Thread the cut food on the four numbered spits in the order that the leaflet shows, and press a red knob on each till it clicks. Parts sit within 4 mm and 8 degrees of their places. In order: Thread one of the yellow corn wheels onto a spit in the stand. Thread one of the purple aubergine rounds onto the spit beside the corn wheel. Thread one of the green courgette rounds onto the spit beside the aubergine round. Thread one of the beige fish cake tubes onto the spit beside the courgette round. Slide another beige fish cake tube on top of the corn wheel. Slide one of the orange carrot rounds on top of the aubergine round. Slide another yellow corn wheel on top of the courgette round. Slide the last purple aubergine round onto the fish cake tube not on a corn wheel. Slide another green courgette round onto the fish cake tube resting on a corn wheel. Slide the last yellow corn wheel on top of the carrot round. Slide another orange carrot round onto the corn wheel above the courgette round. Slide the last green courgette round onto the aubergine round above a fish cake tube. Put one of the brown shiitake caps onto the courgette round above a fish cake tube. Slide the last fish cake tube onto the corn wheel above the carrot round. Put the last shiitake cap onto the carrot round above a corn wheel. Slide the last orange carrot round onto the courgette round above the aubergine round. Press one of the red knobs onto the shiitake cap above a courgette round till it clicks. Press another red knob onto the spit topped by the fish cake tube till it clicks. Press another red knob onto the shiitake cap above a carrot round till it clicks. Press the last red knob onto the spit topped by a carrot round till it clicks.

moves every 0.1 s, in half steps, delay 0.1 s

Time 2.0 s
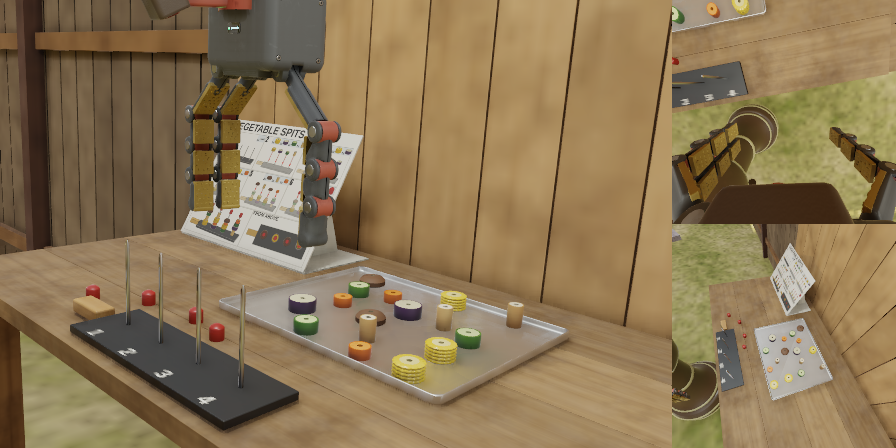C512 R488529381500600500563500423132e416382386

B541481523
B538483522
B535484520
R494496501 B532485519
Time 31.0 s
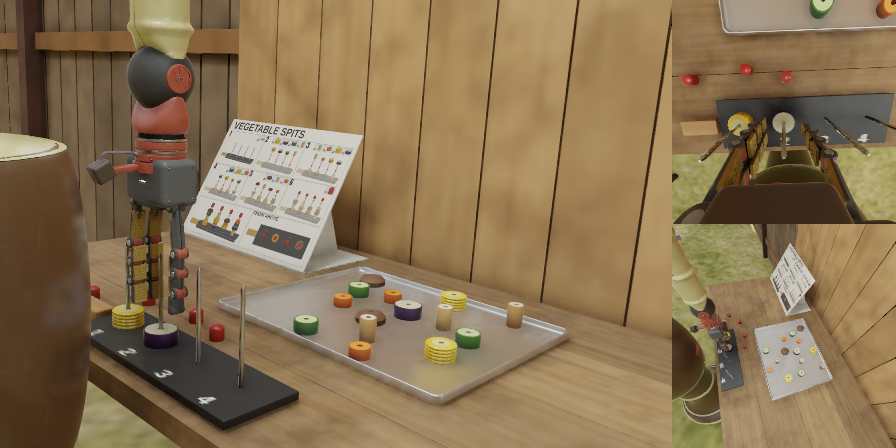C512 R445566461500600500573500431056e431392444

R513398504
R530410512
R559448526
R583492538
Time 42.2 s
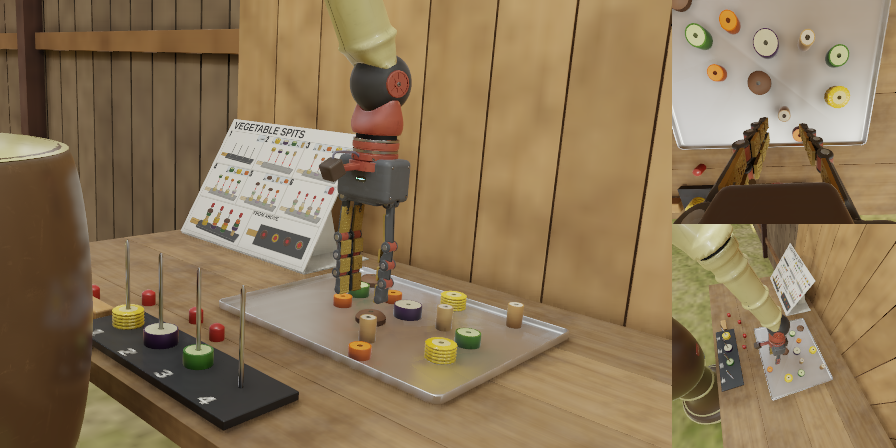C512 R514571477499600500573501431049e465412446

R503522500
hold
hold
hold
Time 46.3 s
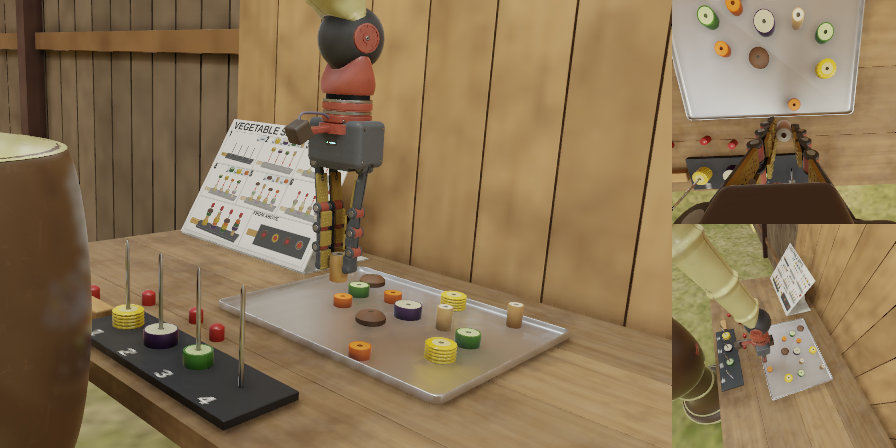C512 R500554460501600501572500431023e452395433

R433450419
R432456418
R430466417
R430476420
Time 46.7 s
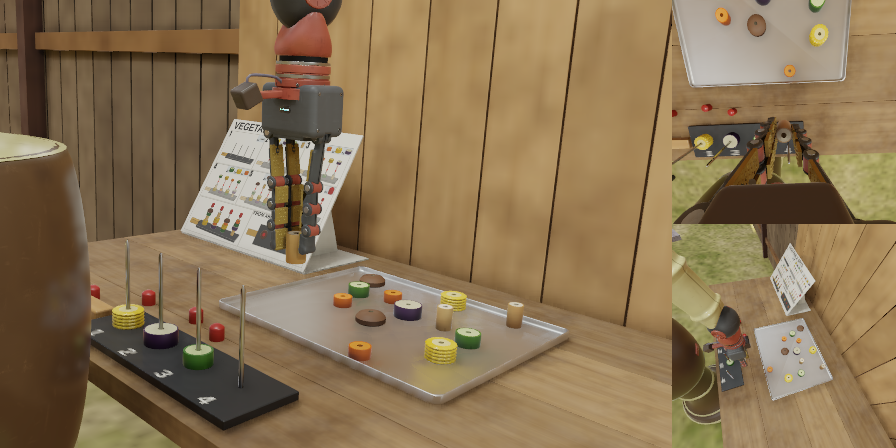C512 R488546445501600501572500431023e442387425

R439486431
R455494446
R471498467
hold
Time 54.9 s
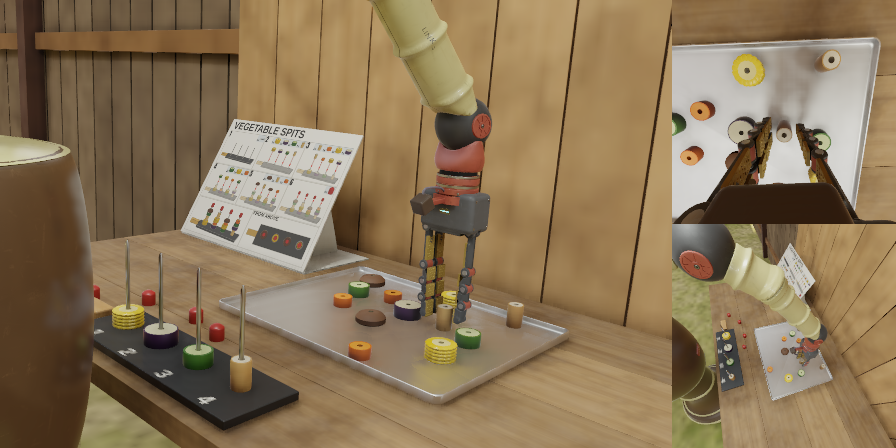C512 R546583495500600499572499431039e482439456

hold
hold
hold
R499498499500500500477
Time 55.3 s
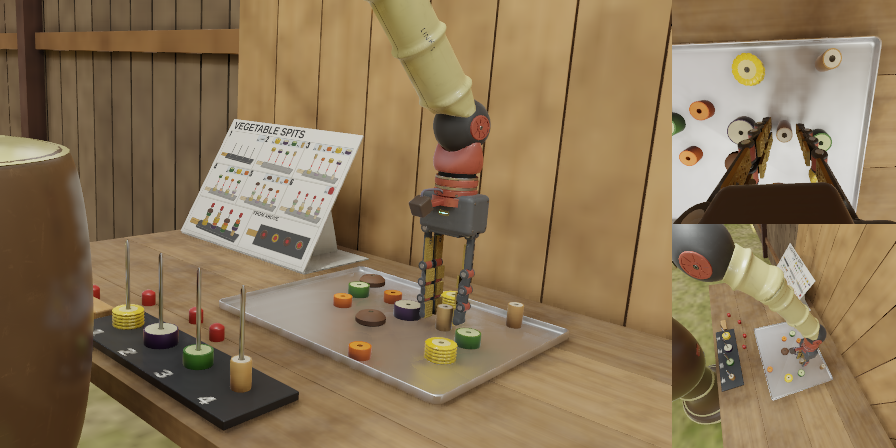C512 R546583495501600500572499431039e482439456

hold
hold
hold
hold
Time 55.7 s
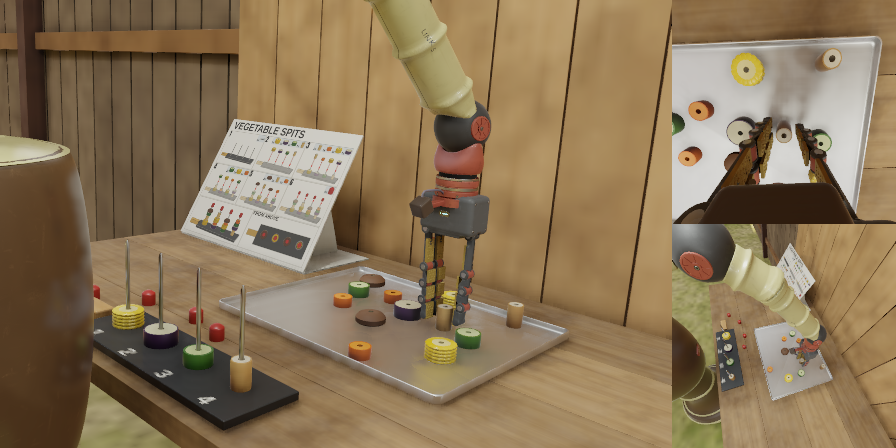C512 R546583495500600500572500431030e482439456

hold
hold
hold
R497484500
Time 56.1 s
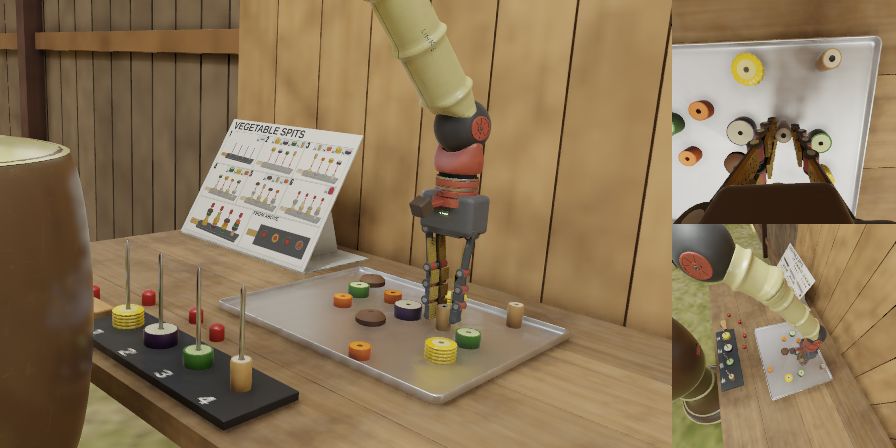C512 R546583495500600500572500431023e482439456

R497464500500500500490
R493438499
R480418495
R455418493
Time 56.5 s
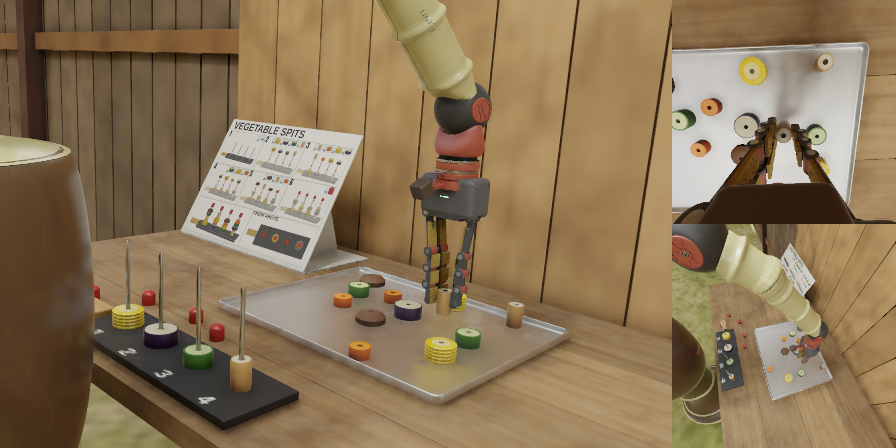C512 R545575495501600500572499431023e480434455

R423438488
R402460484
R396468484
R396472484
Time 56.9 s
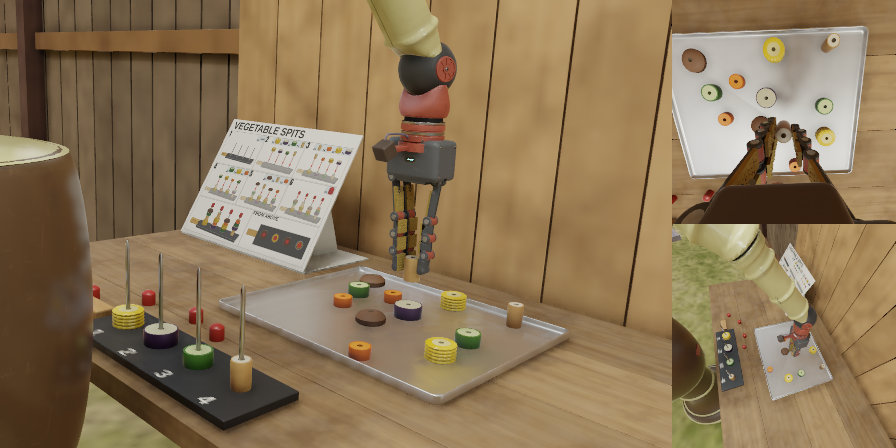C512 R526562492501600500572499431023e467414452

R395474483
R395474483
R395472483
R395472483
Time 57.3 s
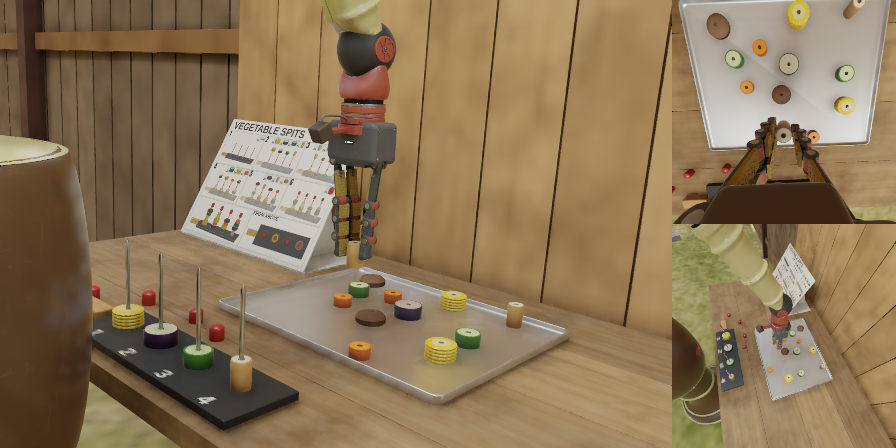C512 R507558489501600500572499431023e458405450

R395474483
R396474481
R396474481
R398472483
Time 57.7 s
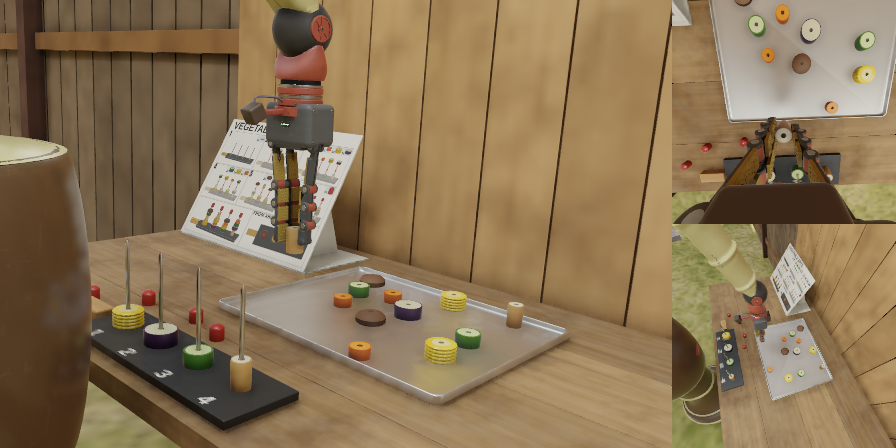C512 R482552484501600500572499431023e442393447

R396472481
R396474481
R396474481
R398474483
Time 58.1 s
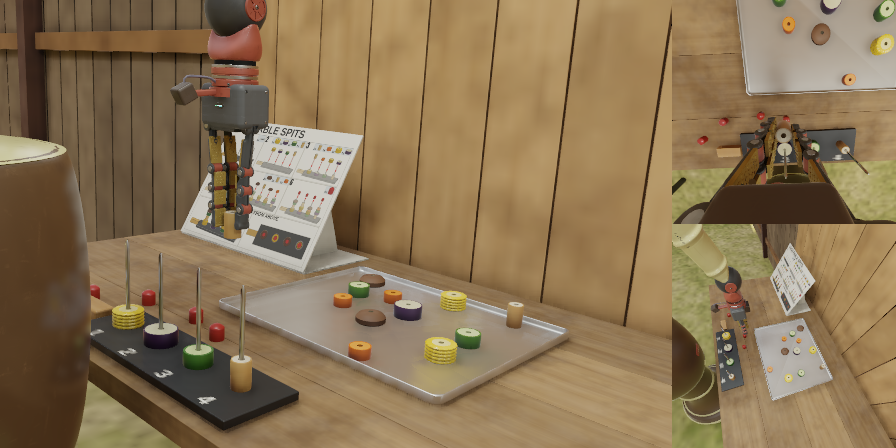C512 R463547481502600500572499431023e431387443

R398474483
R399480481
R402490481
R418498485
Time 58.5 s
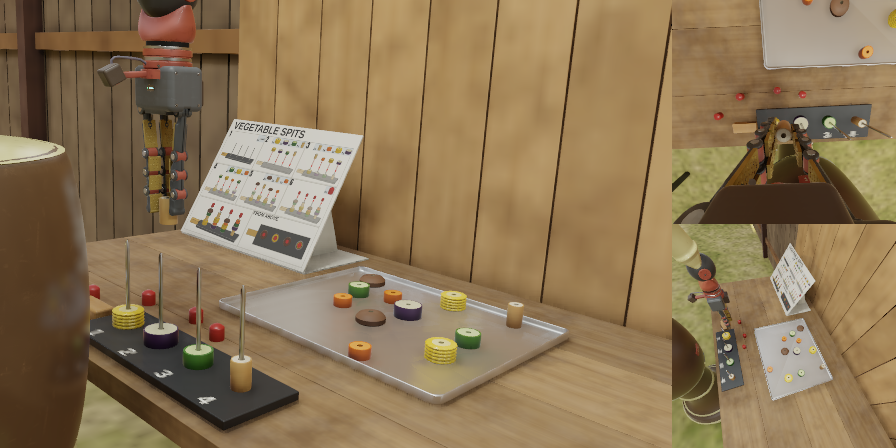C512 R441543477502600500572499431023e417381438

R439500489
R464500494
hold
hold
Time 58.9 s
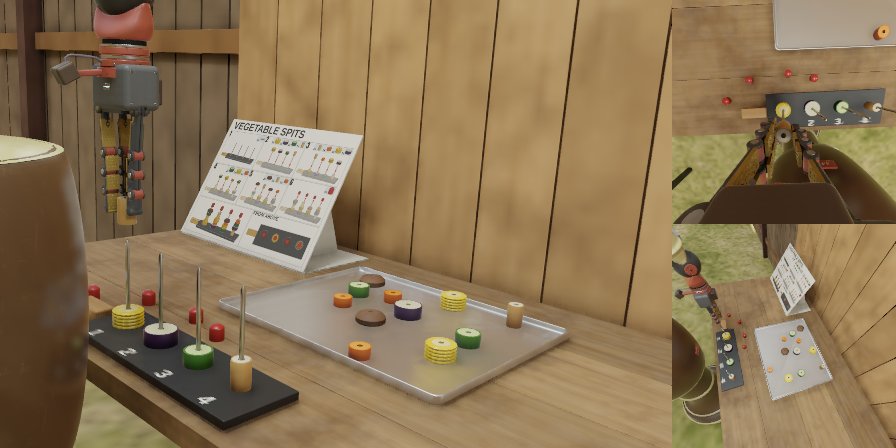C512 R429544476501600500572499431023e411380436

hold
hold
hold
hold
R500496494
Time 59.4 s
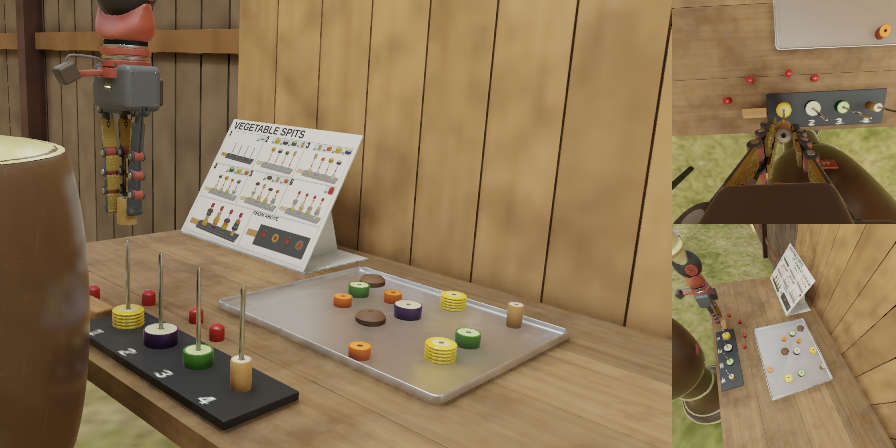C512 R430544476500600500572500431023e411380436

hold
hold
R500498497
hold
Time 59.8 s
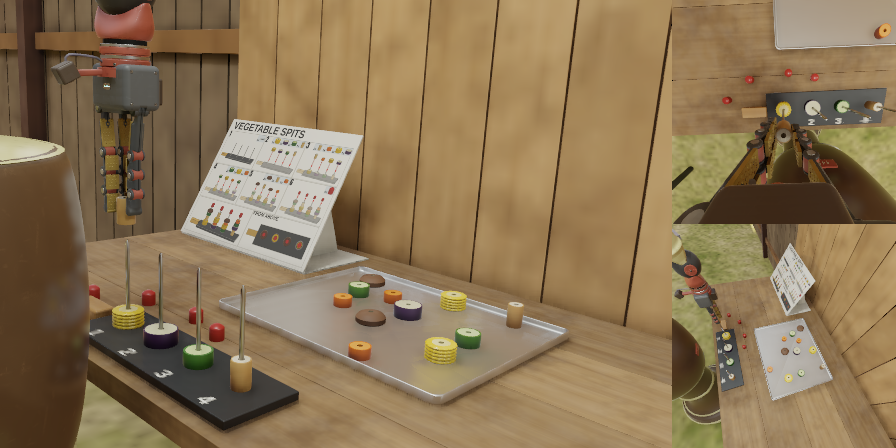C512 R430544475500600500572500431023e411379436

R500500497
R501512499
R500524500
R500530500
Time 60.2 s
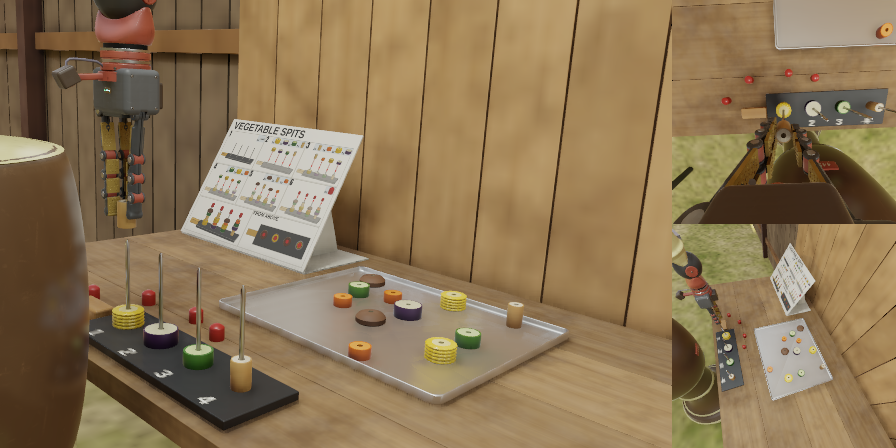C512 R430547476500600500572500431023e413381439

R501530499
R501534496
R500542494
R498552496
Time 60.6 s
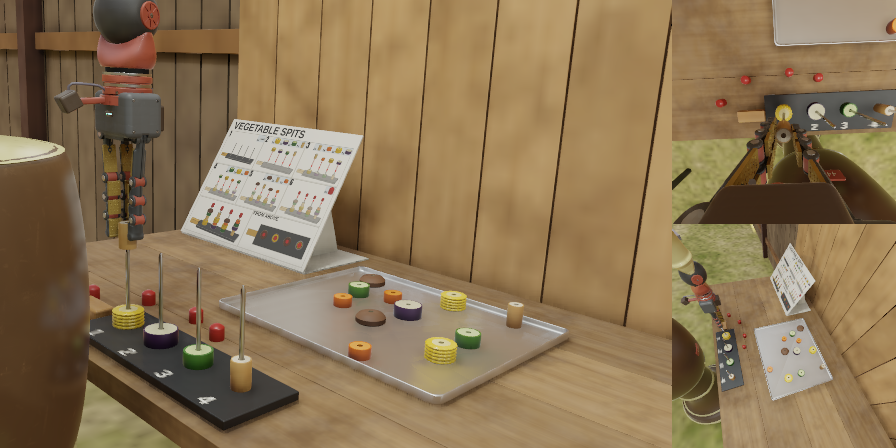C512 R430555476500600499572500431023e416387446

R500562497
R500568497
R500564497
R498552496
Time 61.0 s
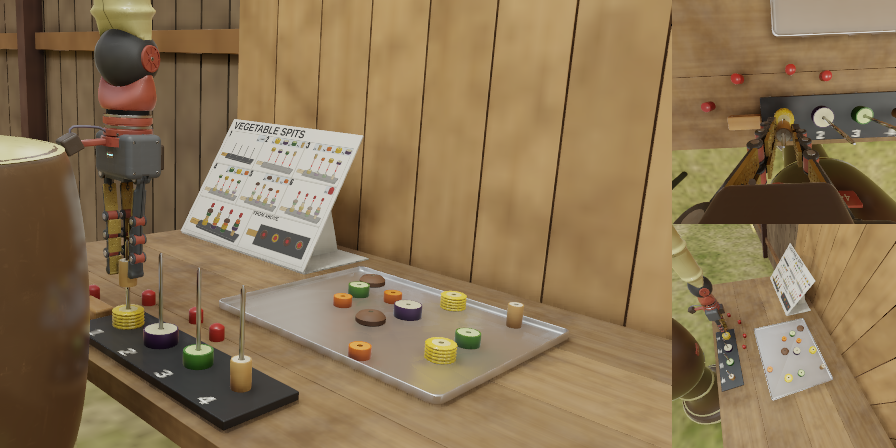C512 R430568476500600499572499431023e420395455

R498536496
R498516496
R500502497
hold
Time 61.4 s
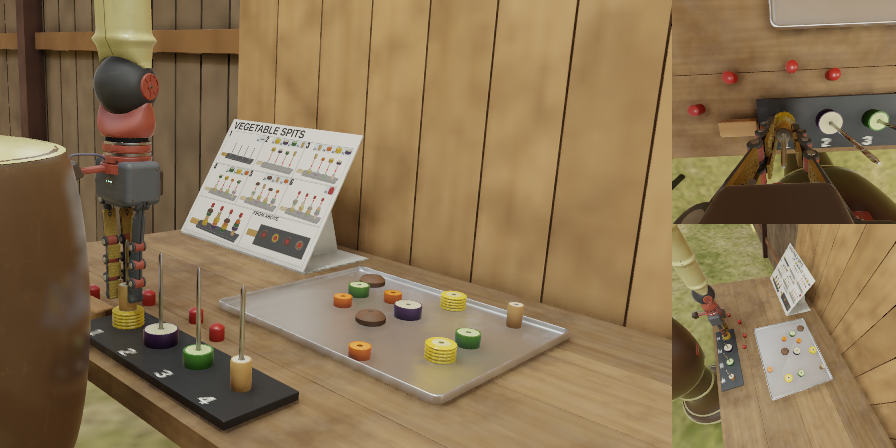C512 R430575476500600500572500431023e423403460

hold
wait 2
R500498497500500500524
hold
hold
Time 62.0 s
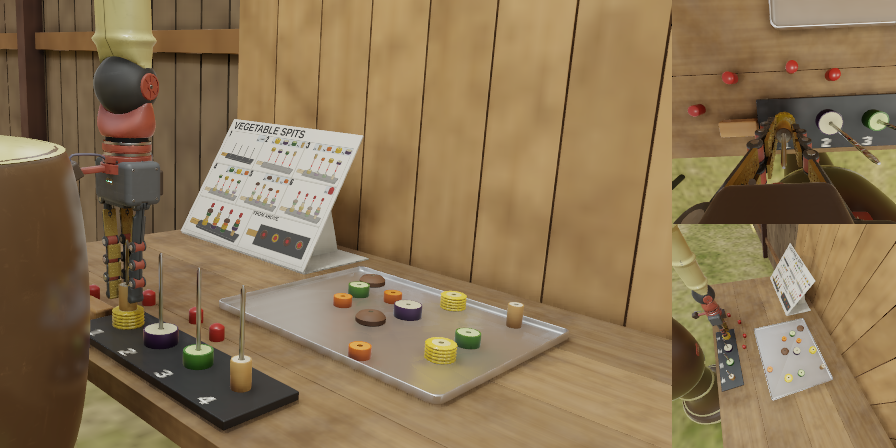C512 R430575476500600500572500431023e423403461

hold
hold
hold
hold
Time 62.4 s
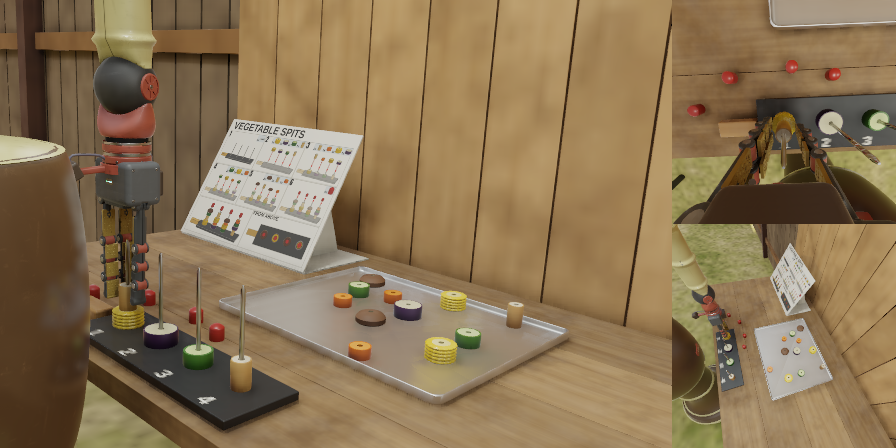C512 R430575476500600500572500431041e423403461

R500496497
R500486497
R500466497
R500440497
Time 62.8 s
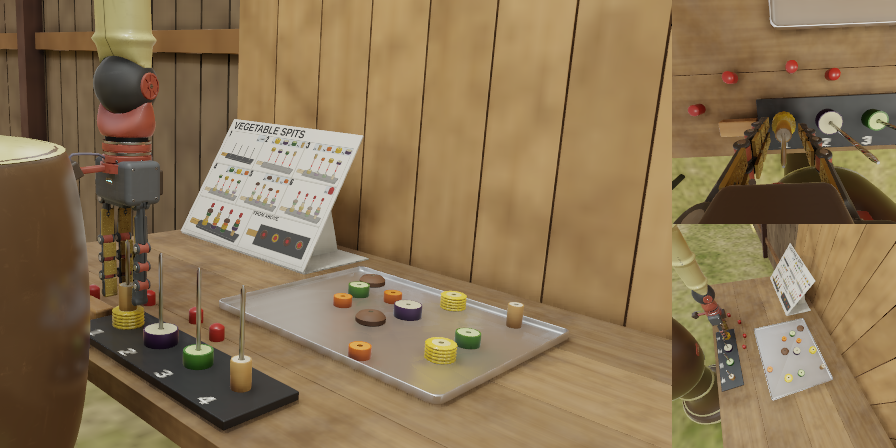C512 R430573476500600500572500431047e422400459

R500418497e473438438
R501402499
R506396497
R527412495
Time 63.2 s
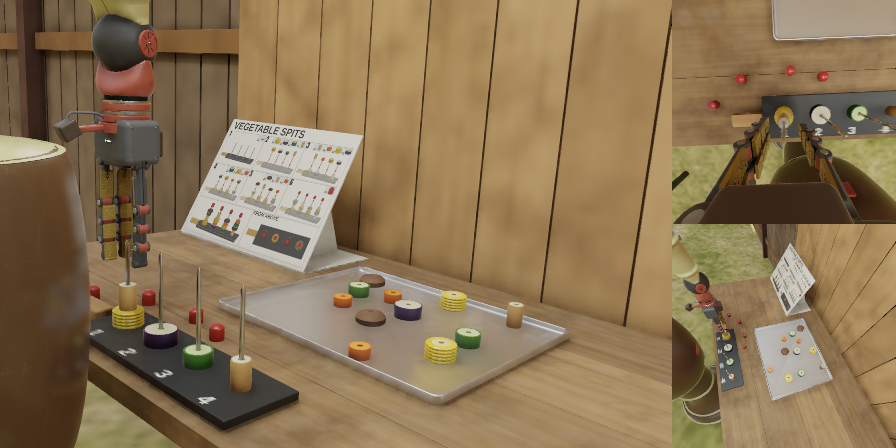C512 R430558476500600500572500431047e417389447

R562442490
R590472487499500501500
R604496483
R606510482
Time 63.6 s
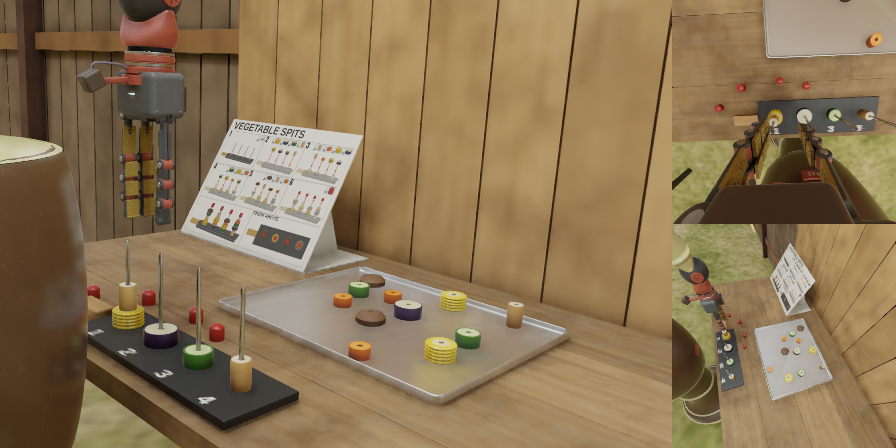C512 R441545474500600501573501431047e417382437

R601518481
R600524479
R600530479
R600534482
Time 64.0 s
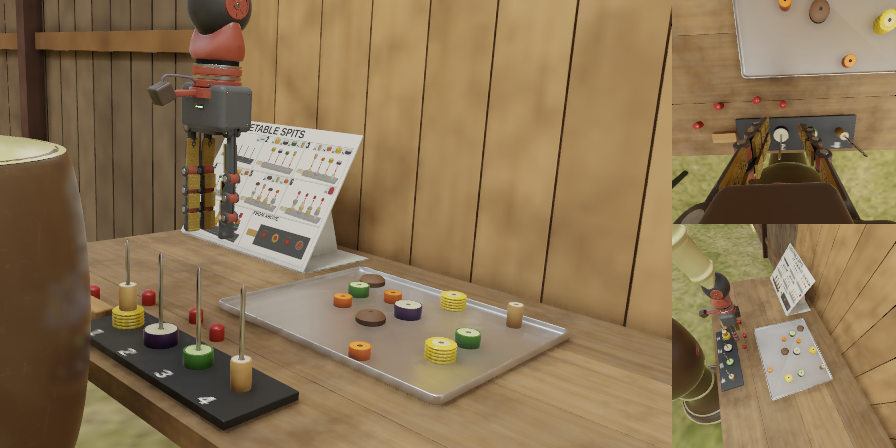C512 R465550471499600500573501431047e434388438

R600536482
R599538481
R597538482
R597538482
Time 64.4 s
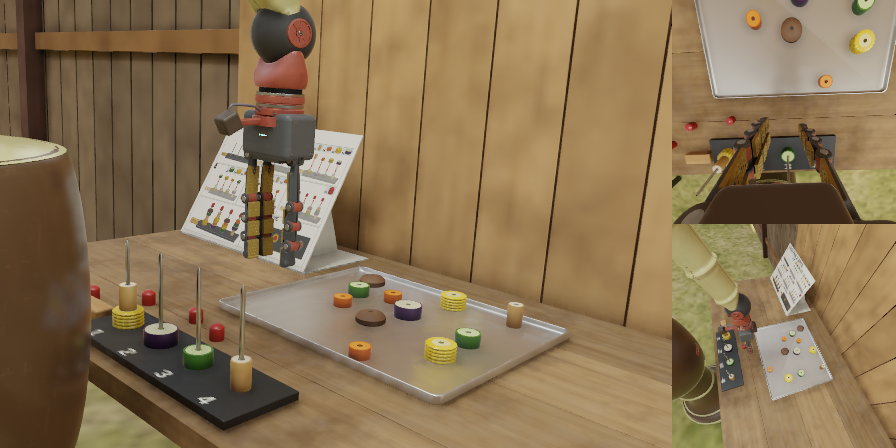C512 R486558468499600500573501431047e449397440

R597538482
R592542482501500499500
R582546484
R562546487500500497500
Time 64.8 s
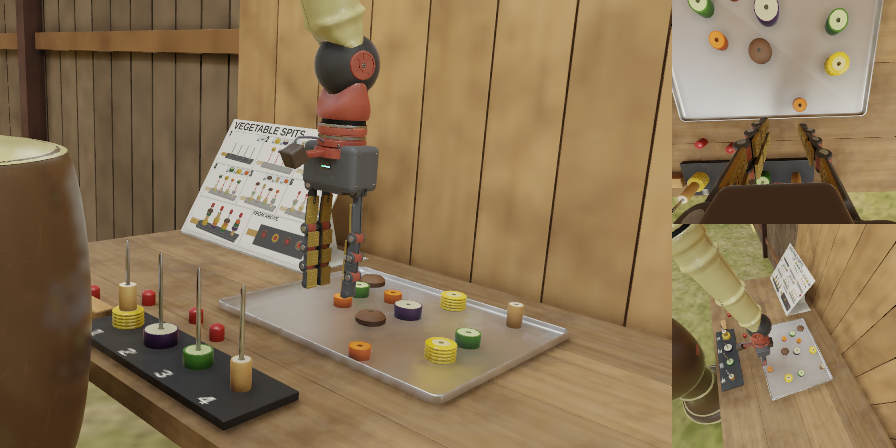C512 R506567465498600500573502431047e464408439

R532542492
R508530497
R499512499
R497500500
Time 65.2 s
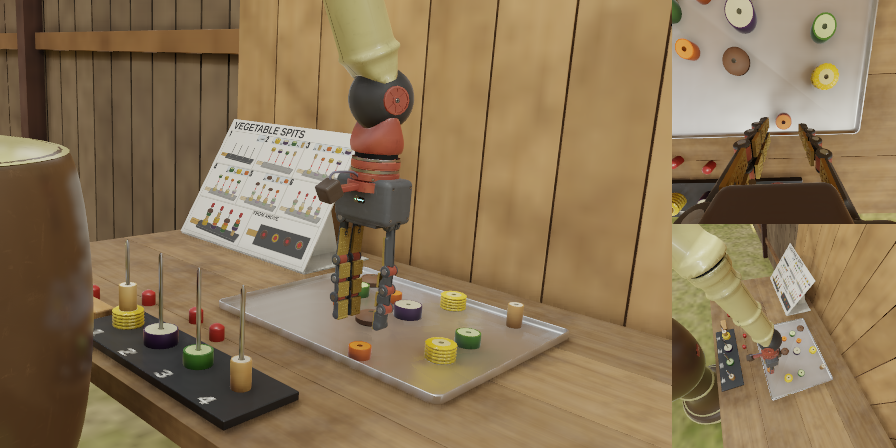C512 R513575463499600500573501431047e468414440

hold
hold
hold
hold
R499498501
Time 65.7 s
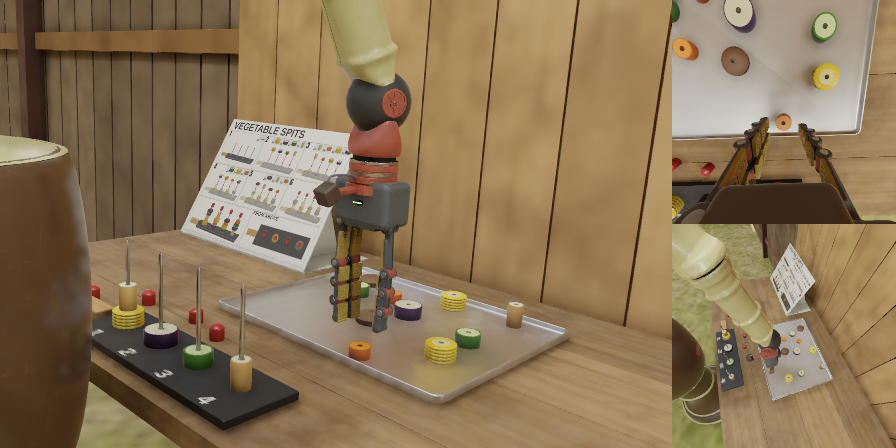C512 R513575464500600500573500431047e468414440

hold
hold
hold
R497508500
R497522500
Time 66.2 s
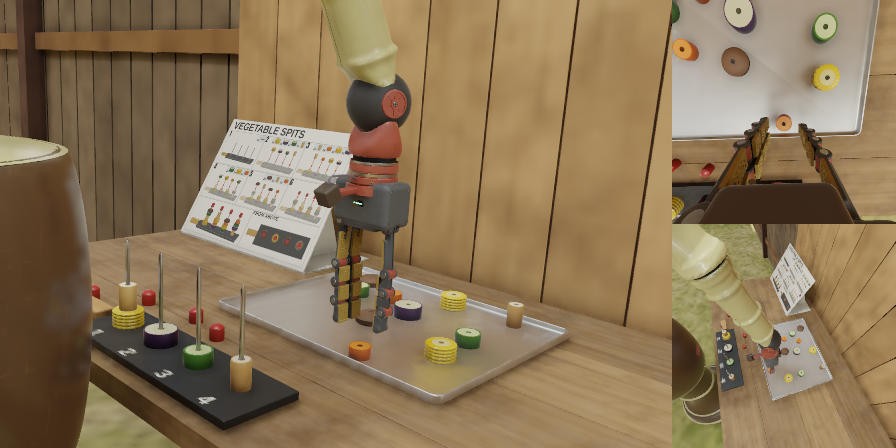C512 R513576464500600500573500431047e469415441

R496534499
R499536499
R496532499
R496522499
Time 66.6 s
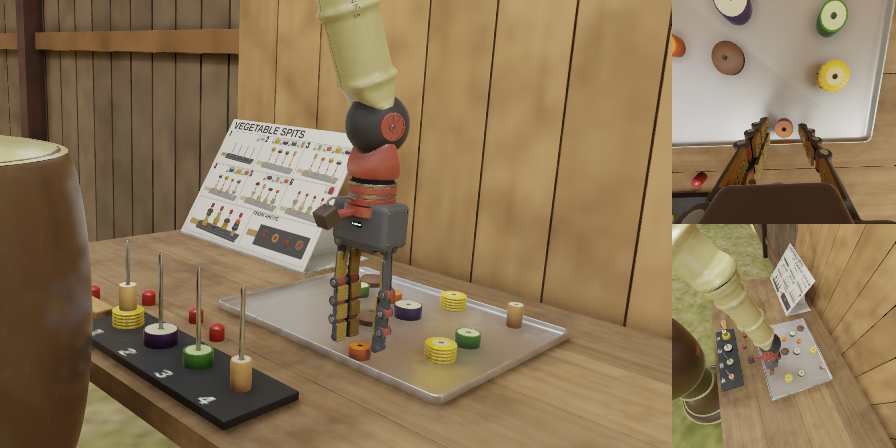C512 R513584464499600500573501431047e472421442

R497510500
hold
hold
hold
hold
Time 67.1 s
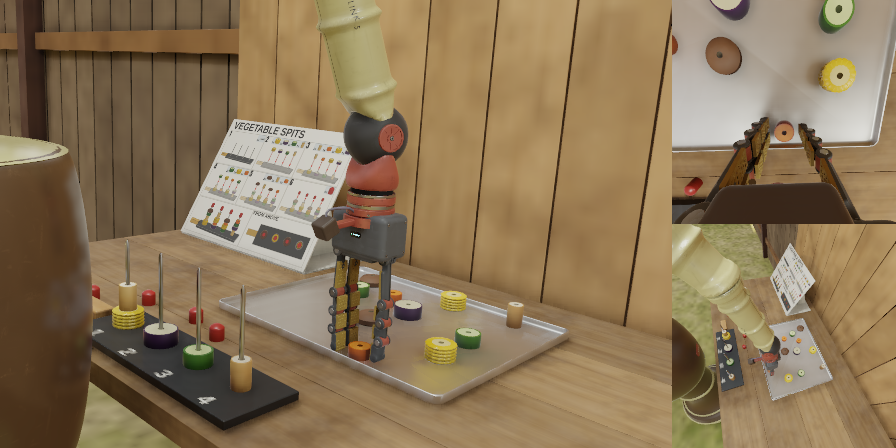C512 R513586464500600500573500431047e472422443

R499498499500500500476
hold
hold
hold
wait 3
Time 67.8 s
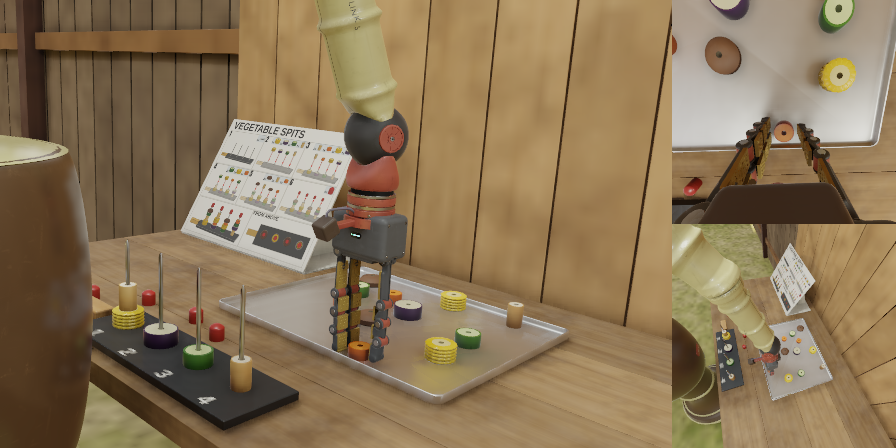C512 R513586464500600500573500431039e472422443

hold
hold
hold
R497492500499500499490
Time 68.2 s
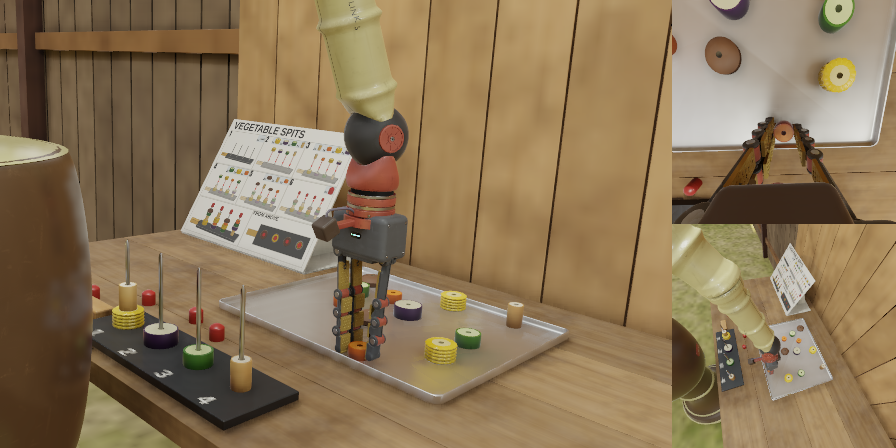C512 R513586464500600500573500431030e472422443

R497476500
R496454499
R490428499
R477412498
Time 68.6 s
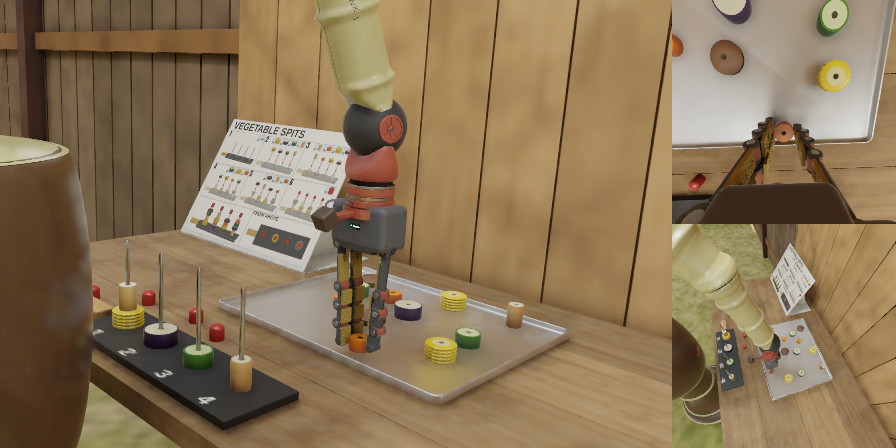C512 R513581464500600500573499431030e470418442

R452414498
R425428497
R411442498
R405446498
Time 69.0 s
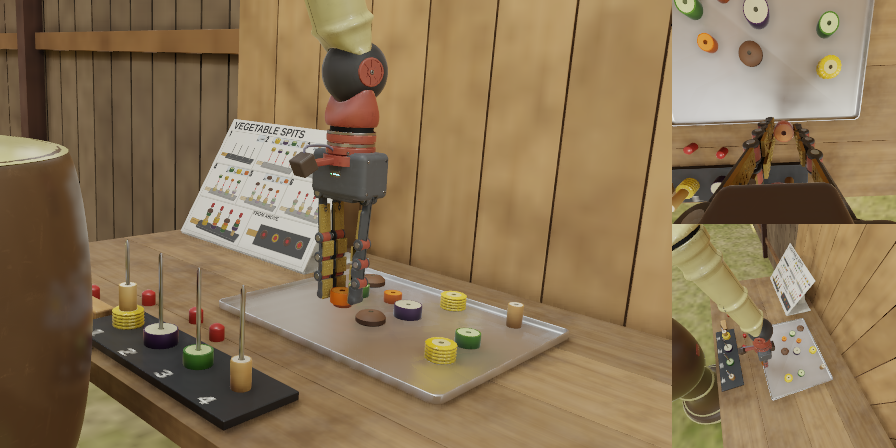C512 R501563463501600500573499431030e455400438

R404450497
R402450495
R402452495
R402456495
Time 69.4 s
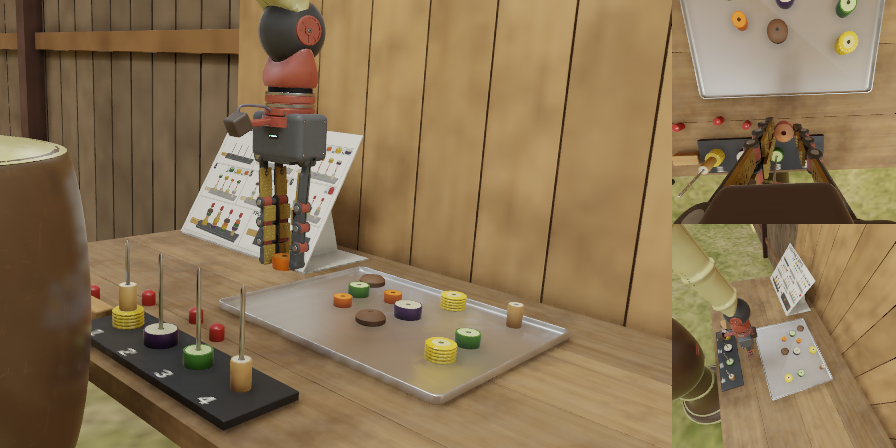C512 R481553463501600500573499431030e439389435

R399464495
R397474495
R398482494
R405490495
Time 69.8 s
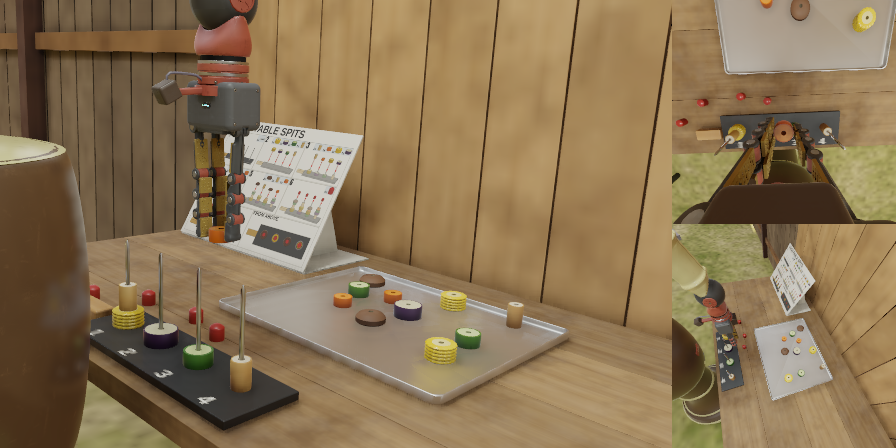C512 R462547462501600500573499431030e428383432

R426496496
R449498496
R476498496
hold
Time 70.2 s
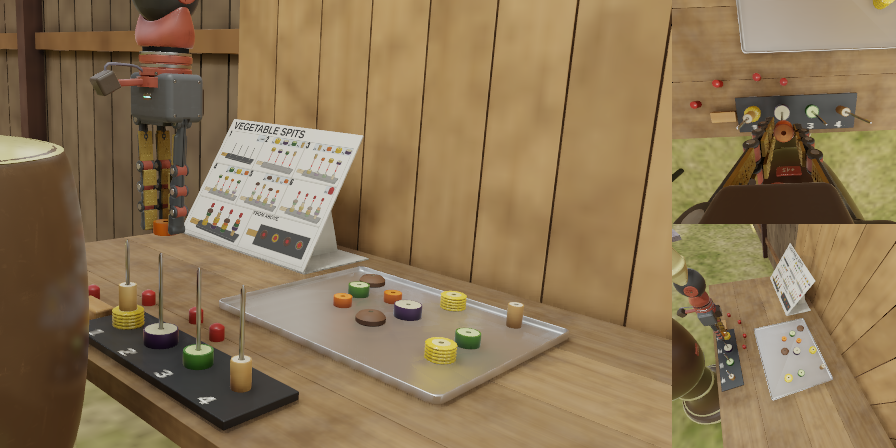C512 R446546461501600499573499431030e419381430

hold
hold
hold
hold
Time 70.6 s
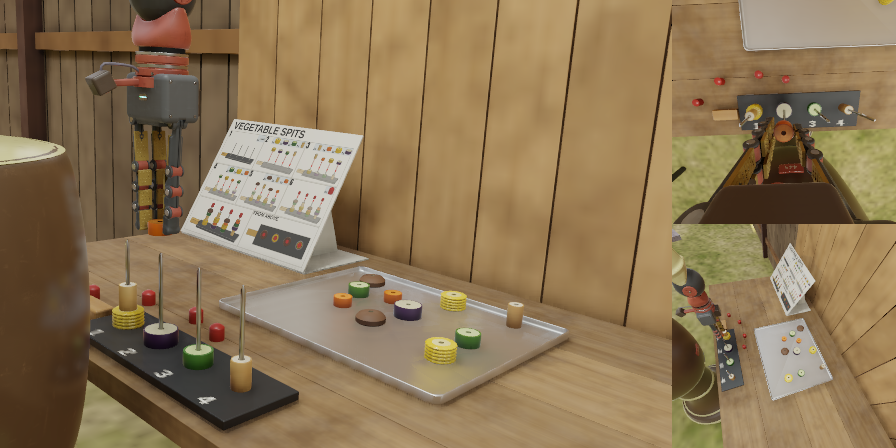C512 R445546461500600500573500431030e419381430

R498498496
hold
hold
R501496496
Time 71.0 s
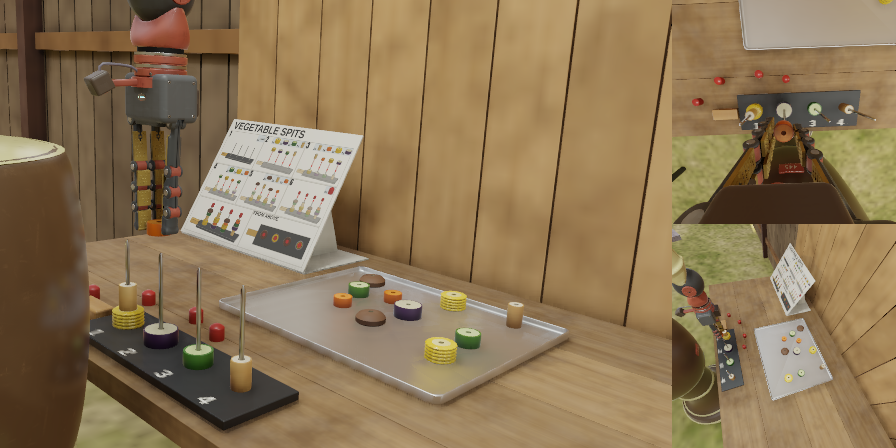C512 R445546461500600500573500431030e419381430

hold
hold
R500512497
R501528496
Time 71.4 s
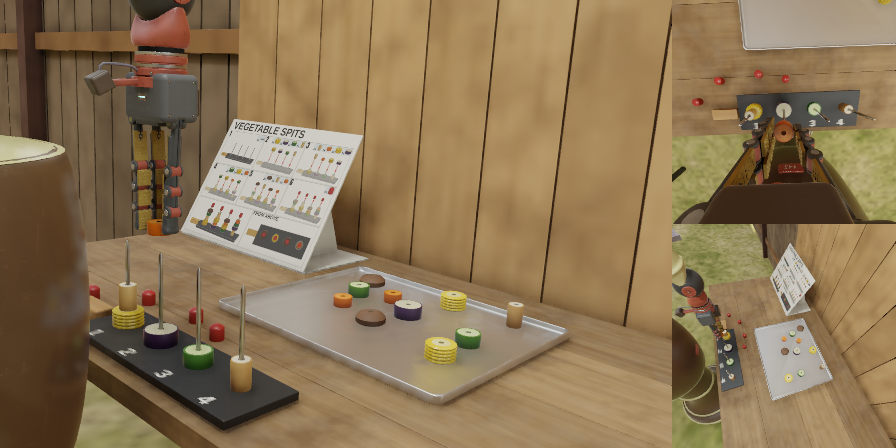C512 R445546461500600500573500431030e419381430

R503534497
R503532497
R500536494
R498544496
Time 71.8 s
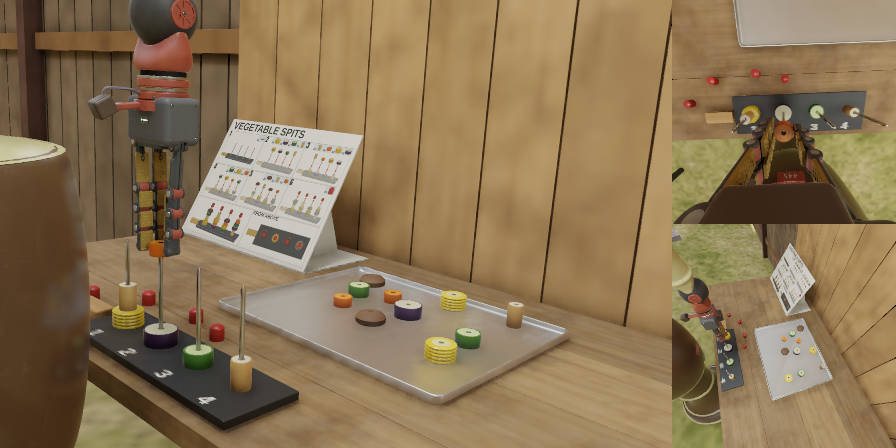C512 R446554461500600499573500431030e423385435

R498556496
R500564497
R500570497
R500566497
